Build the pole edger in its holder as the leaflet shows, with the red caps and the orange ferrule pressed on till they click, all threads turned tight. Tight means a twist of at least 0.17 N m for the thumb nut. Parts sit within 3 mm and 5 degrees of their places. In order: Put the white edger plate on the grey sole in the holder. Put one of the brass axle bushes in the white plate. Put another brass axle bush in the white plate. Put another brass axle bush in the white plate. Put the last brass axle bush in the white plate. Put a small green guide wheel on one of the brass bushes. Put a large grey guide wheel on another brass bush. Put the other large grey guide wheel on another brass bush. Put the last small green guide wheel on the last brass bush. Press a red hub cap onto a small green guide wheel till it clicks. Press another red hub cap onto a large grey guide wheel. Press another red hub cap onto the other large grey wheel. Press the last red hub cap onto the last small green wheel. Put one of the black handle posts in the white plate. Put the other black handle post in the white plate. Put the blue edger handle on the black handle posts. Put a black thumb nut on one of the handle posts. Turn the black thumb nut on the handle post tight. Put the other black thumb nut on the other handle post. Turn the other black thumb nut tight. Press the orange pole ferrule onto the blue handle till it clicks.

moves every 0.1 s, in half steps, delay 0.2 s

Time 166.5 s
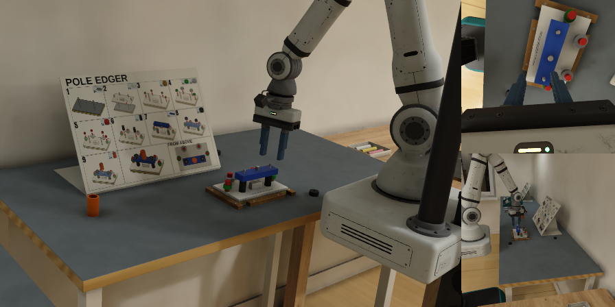C519 R539627618496600494411499546039e589493598

R567518513486424501500
R567518513486424498500
R568520514486426496500
R563524514488430494500
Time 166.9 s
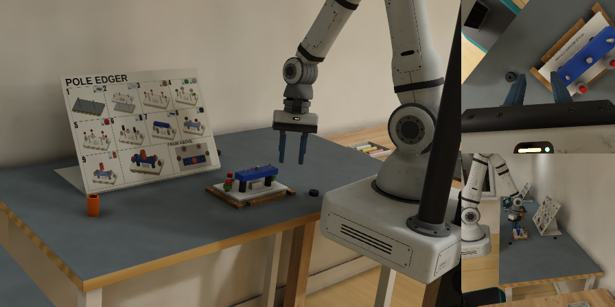C519 R553631621501598483400500494039e590493604

R558530515491436495500
R544540510493450495500
R529546507496466495500
R514542504497482497500
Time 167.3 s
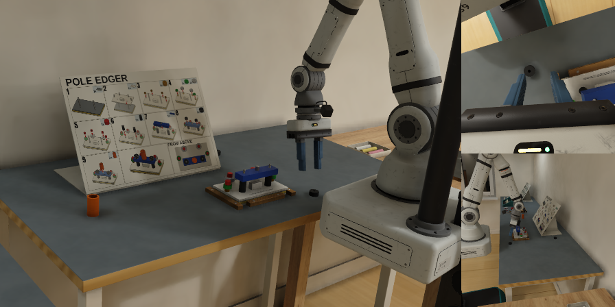C519 R566636624513596477415499447039e587496611

R506530501
R502514499
R500504500
hold
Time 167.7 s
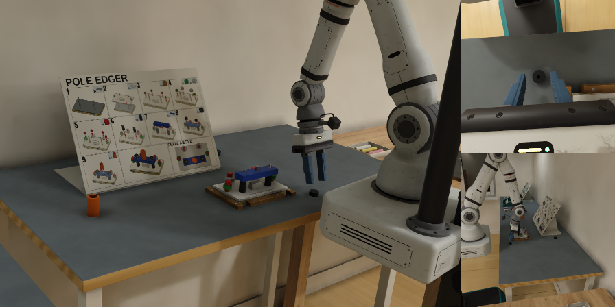C519 R570644625519596478425500434039e580501618

hold
R498512501
R498526501
R498532501
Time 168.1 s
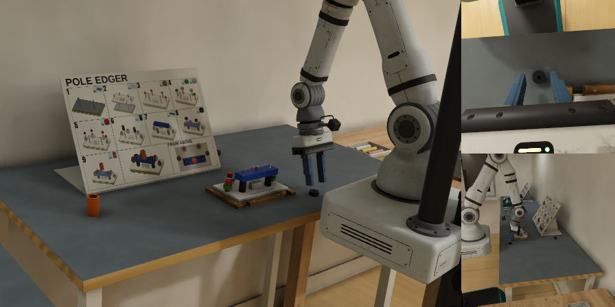C519 R570645625519596478425500434039e580501618

R500526500
R500518500
R500510500
R500504500
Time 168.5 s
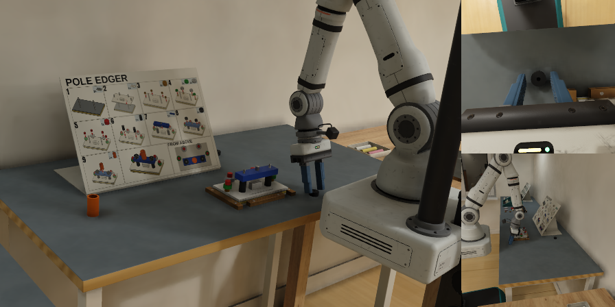C519 R570651625519596478425500434039e575505622

hold
hold
R500500500502500499461
hold
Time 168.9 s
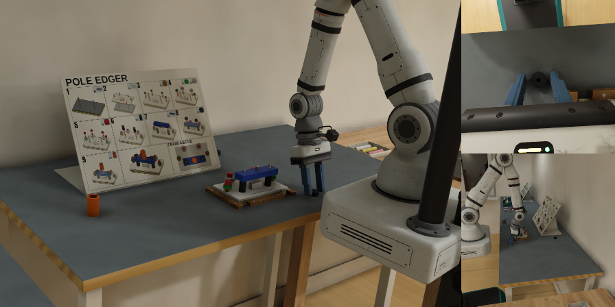C519 R570651625519596478425500434039e574506623

R500500500500500500500
hold
hold
hold
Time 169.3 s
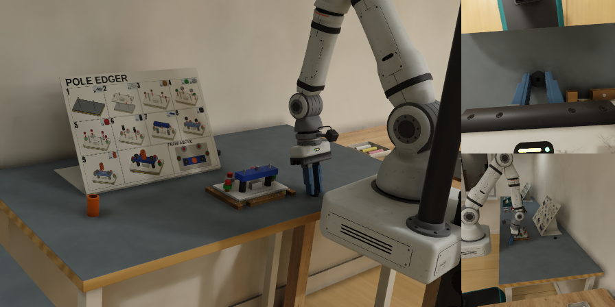C519 R570652625519596478425500434022e574506623

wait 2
R499488498
R497474500500496500500
R489458499500482500500
R478450498500466500500
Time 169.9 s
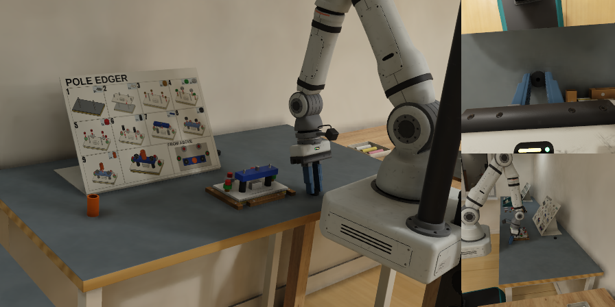C519 R569650625519596478425500434022e575505623

R466452496500446500500
R456460497500432500500
R449466497500424500500
R446466497500422500500
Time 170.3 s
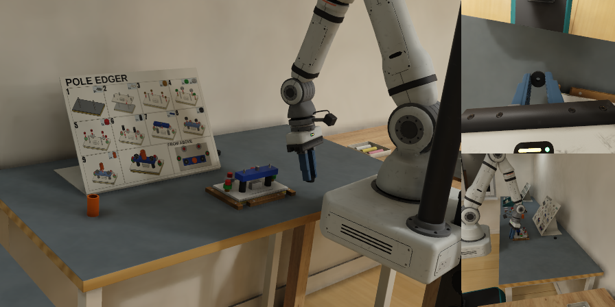C519 R564640625525596485447500415022e579500613

R446466497500420500500
R446466497500420500500
R445468498500422500500
R445468498500422500500
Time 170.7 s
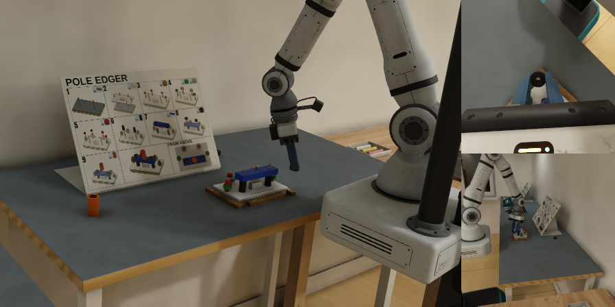C519 R553633624529596501502501400022e578498604

R448470499500428500500
R453472496500436500500
R468480498498454501500
R480488498498472501500
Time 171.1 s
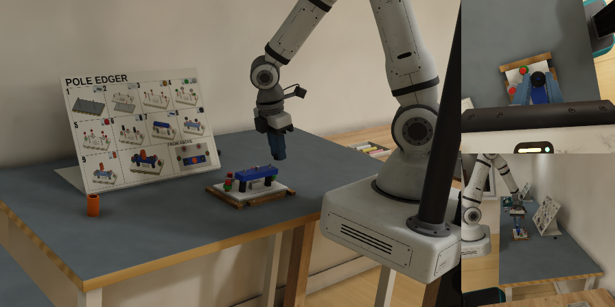C519 R542627624525596516553501415022e578496598

R490496500500488500500
hold
R500500500500500500500
hold
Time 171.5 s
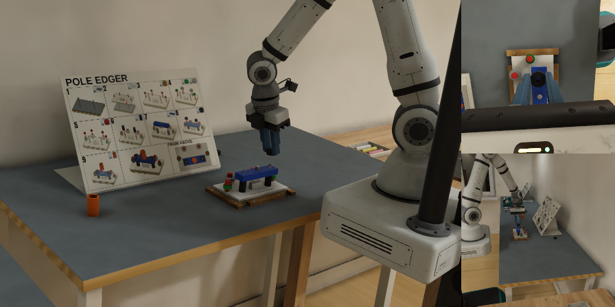C519 R538625624521596520568500427022e580495596

R503502500
R502514499
R502528499
R500528500
